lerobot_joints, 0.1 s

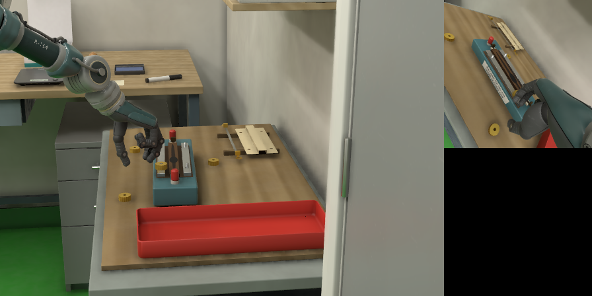R joints 45 89 -83 118 50 -21 24, 398 -311 101, 2 -1 -100, 90 44 2, 34, tips 15 22 124, 24 71 125, 6 72 125, -10 40 66, -22 39 60. Torso joints 792. Base. Camera 415 -1785 623, 10 94 -32, 99 -11 0
{"j1.pos": 45.0, "j2.pos": 89.0, "j3.pos": -83.4, "j4.pos": 118.3, "j5.pos": 50.2, "j6.pos": -20.8, "j7.pos": 24.0, "grip.pos": 36, "thumb_x.pos": 14.9, "thumb_y.pos": 21.9, "thumb_z.pos": 124.0, "index_x.pos": 24.1, "index_y.pos": 70.9, "index_z.pos": 125.0, "middle_x.pos": 6.1, "middle_y.pos": 71.7, "middle_z.pos": 125.4, "ring_x.pos": -10.0, "ring_y.pos": 40.3, "ring_z.pos": 66.2, "little_x.pos": -21.6, "little_y.pos": 39.3, "little_z.pos": 59.6, "t1.pos": 792.1, "forward.pos": 0.0, "left.pos": 0.0, "turn_left.pos": 0.0}

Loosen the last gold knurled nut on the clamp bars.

{"j1.pos": 44.0, "j2.pos": 87.8, "j3.pos": -82.4, "j4.pos": 120.6, "j5.pos": 34.1, "j6.pos": -27.2, "j7.pos": 47.8, "grip.pos": 36, "thumb_x.pos": 14.9, "thumb_y.pos": 20.8, "thumb_z.pos": 124.3, "index_x.pos": 24.2, "index_y.pos": 71.1, "index_z.pos": 125.1, "middle_x.pos": 6.0, "middle_y.pos": 71.5, "middle_z.pos": 125.3, "ring_x.pos": -10.0, "ring_y.pos": 40.3, "ring_z.pos": 66.3, "little_x.pos": -21.2, "little_y.pos": 39.6, "little_z.pos": 59.1, "t1.pos": 792.1, "forward.pos": 0.0, "left.pos": 0.0, "turn_left.pos": 0.0}
